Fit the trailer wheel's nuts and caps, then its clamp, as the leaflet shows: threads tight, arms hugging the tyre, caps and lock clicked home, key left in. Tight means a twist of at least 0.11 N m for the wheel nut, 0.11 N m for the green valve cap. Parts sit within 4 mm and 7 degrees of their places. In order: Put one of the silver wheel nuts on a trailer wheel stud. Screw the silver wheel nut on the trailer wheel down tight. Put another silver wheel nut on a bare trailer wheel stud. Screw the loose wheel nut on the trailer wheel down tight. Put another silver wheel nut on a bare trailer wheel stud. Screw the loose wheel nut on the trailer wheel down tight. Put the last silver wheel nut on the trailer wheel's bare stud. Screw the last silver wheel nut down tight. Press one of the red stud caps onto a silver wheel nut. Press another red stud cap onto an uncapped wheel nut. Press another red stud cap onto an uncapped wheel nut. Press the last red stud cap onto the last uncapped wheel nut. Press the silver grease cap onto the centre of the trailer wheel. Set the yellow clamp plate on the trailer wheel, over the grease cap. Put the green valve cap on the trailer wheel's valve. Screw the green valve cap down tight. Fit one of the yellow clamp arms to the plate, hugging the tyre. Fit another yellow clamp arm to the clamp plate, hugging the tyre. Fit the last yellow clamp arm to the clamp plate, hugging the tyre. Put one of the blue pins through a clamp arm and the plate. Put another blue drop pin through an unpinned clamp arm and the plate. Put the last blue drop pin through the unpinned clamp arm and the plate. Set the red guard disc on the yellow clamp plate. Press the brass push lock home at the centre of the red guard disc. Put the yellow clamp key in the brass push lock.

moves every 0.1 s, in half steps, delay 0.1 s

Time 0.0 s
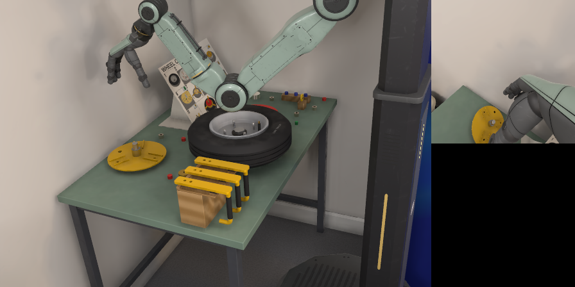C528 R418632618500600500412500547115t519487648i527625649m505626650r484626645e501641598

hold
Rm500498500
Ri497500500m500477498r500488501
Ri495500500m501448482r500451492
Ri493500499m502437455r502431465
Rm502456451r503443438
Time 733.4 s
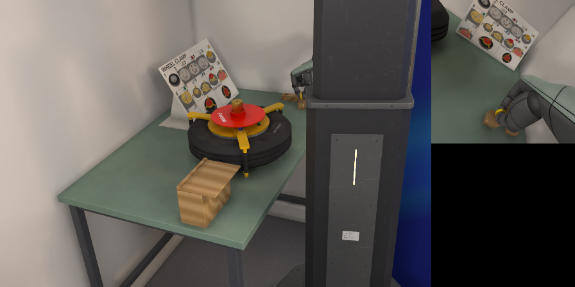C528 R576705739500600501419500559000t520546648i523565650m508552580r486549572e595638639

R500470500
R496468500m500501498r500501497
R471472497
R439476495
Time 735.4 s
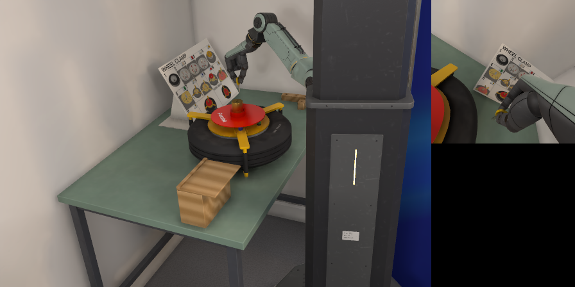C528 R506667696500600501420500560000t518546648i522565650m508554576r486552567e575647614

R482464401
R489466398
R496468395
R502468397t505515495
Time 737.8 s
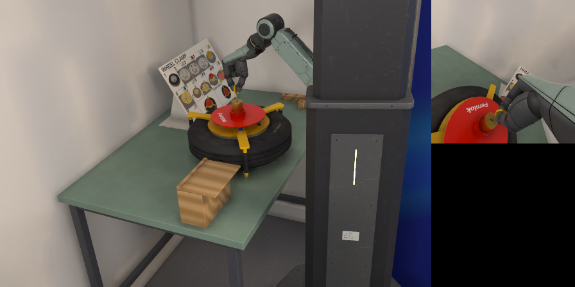C528 R504656648496600505420494559000t520546648i522565650m508554576r486552567e591651590

R500502500
R500504500
hold
hold
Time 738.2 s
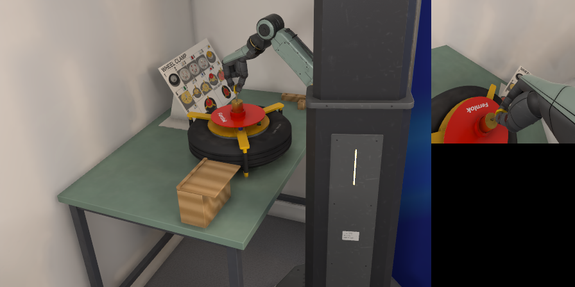C528 R504657648496600505420493559000t520546648i522565650m508554576r486552567e591651590

R500500500
R502496499
hold
hold
R500498500
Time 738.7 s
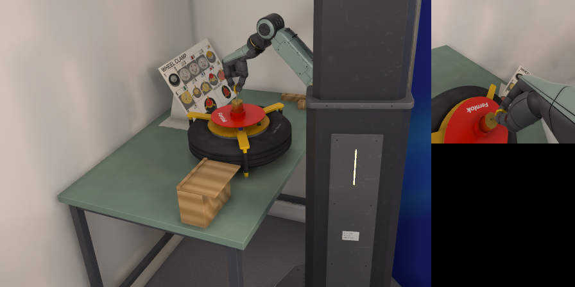C528 R504656648496600505420494559000t520546648i522565650m508554576r486552567e590651590

hold
R498500501500498500500
R498500501502492499500
R500498500503486497500
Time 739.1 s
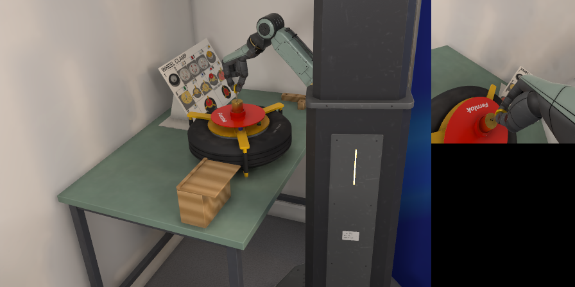C528 R504656648496600505419494558000t520546648i522565650m508554576r486552567e590651590

hold
R500500500500496500500
hold
hold
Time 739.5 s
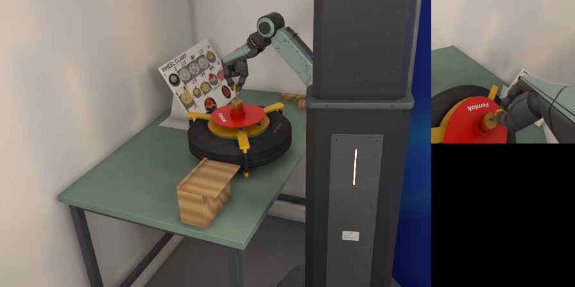C528 R504656648497600506415494553000t520546648i522565650m508554576r486552567e590651591

hold
R500502500
hold
R499502498
R501502497
R502502499
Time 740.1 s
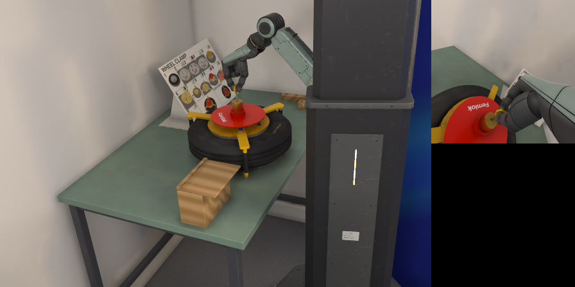C528 R504656648497600506415494553000t520546648i522565650m508554576r486552567e590651591

R500502500
R500504500
hold
hold
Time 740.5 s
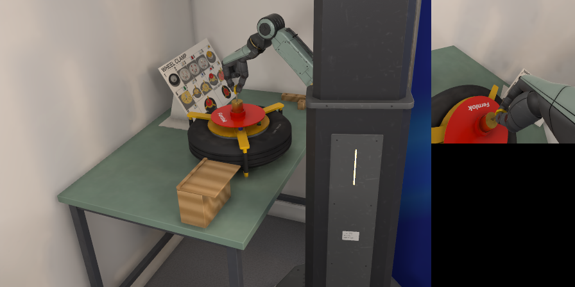C528 R504657648497600506415494553000t520546648i522565650m508554576r486552567e590651590

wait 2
R500502500
R500504500
R500504500
R500506500
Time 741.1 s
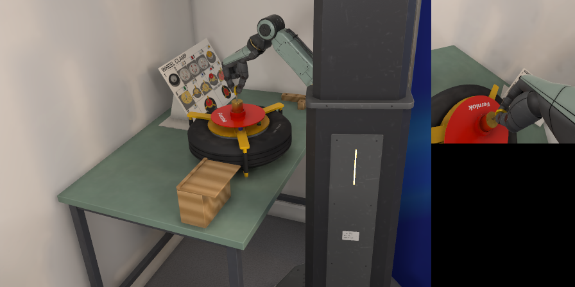C528 R504658648497600506415494553000t520546648i522565650m508554576r486552567e591651590

R500506500
R500504500
R500502500
hold
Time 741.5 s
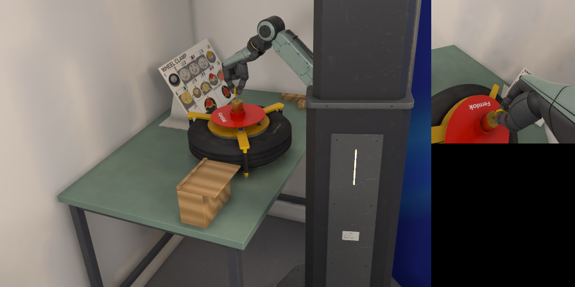C528 R504659648497600506415494553000t520546648i522565650m508554576r486552567e591651590

hold
R500502500
R501506502
R501510502
R500512500
R500514500
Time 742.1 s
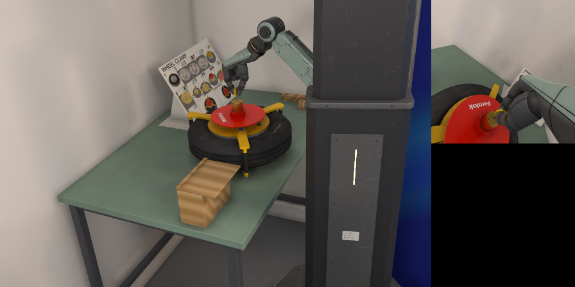C528 R504660648497600506415494553000t520546648i522565650m508554576r486552567e592651589

R500512500
R502514499
R502516499
R500516500
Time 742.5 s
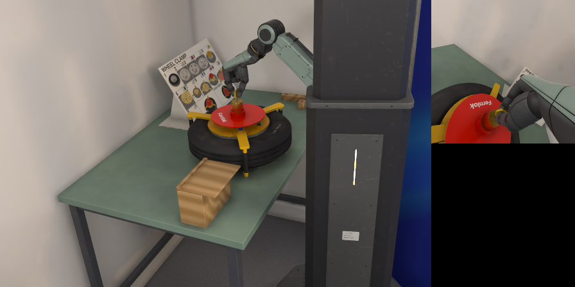C528 R504661648496600506415494553000t520546648i522565650m508554576r486552567e593651588

R500512500
hold
R500506500
hold
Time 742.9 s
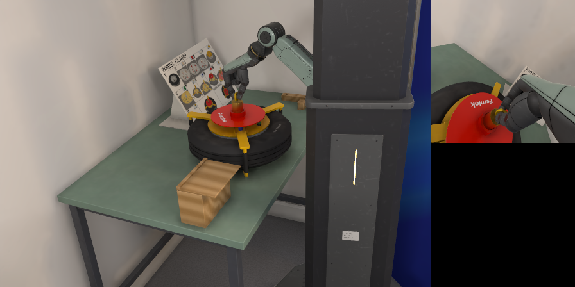C528 R504663648496600506415494553000t520546648i522565650m508554576r486552567e594651588

hold
R500504500t503508498i501493498
R500502500t500501500i500499500
R500500500t500499500i500501500
R501498502
R501492502t501499500
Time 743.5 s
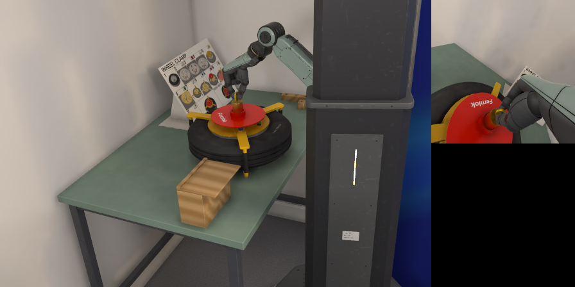C528 R504663648497600506415494553000t519544649i522567650m508554576r486552567e594651588

R500484500i500501500
R500472500t500496499i499504499
R500462500t500491499i499510499m500499506r500498505
R500448500t500492500i499509500m500499505r500499506
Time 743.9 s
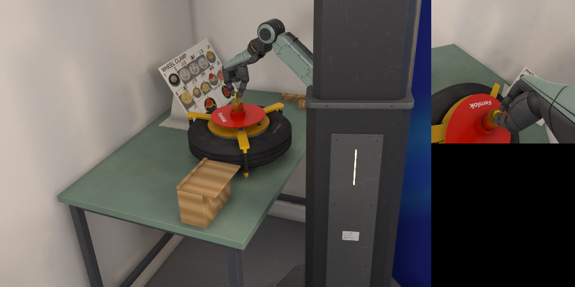C528 R504660648497600506415494553000t520542648i522568650m508554576r486552567e592651589

R500438500m500499509r500500508
R500434500m500501505r500499507
R500438500m500501504
R500462500m500500503r500498503
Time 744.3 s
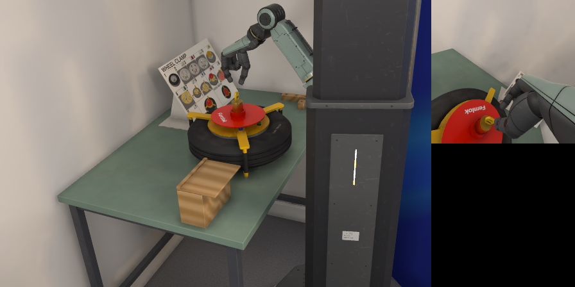C528 R504645648496600506415493553012t520534648i521577650m508553585r486549577e582650597

R500488500m499500502r500499502
R500498500m499500502
Rm500500502
hold
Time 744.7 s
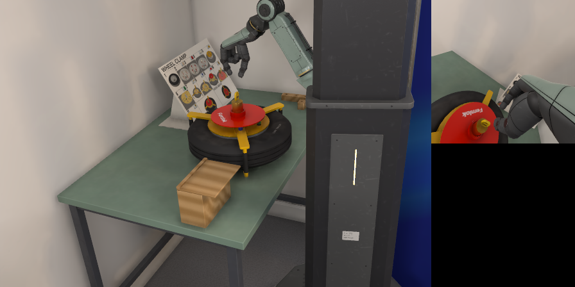C528 R504642648497600506415494553012t520534648i521577650m508553588r486548579e581650598

hold
hold
hold
hold
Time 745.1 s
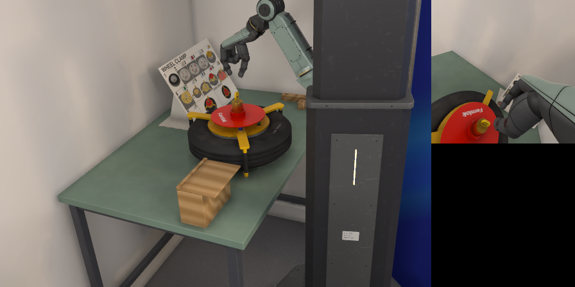C528 R504642648497600506415494553012t520534648i521577650m508553589r486548580e581650598

hold
hold
hold
hold
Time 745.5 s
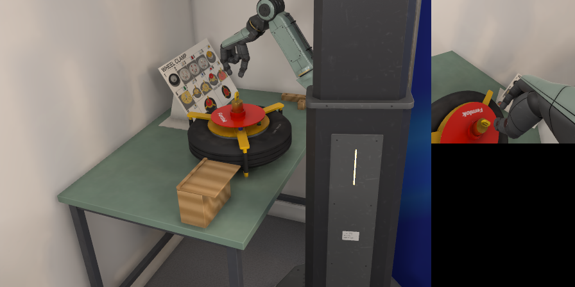C528 R504642648497600506415494553012t520534648i521577650m508553589r486548580e581650598

done
